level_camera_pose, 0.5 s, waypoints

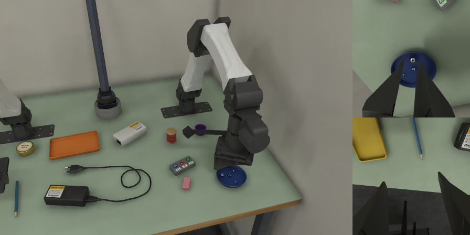R -449 557 464, -1 100 2, 95 0 31, 75. L 121 624 593, 1 100 0, 30 0 95, 21. Camera 684, 0 61 79, 100 0 0
R388639366499600502595500531075 L530656398501600500530500595021

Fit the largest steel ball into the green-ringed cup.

L536661397500600500511500599021
